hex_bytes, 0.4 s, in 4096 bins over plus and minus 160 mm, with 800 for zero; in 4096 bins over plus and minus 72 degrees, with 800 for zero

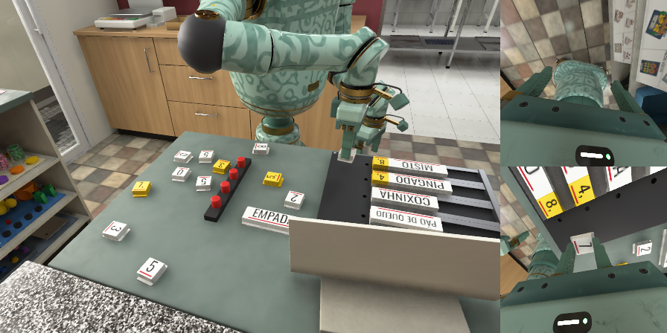R 201 379 579, 0 100 -1, -45 -1 -89, 33. L 352 579 832, 0 100 0, -71 0 -71, 110. Base. Camera 1312, -3 58 81, 100 6 0

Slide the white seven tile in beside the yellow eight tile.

96465F86C8017FD745FFF800800800800800800000800800800
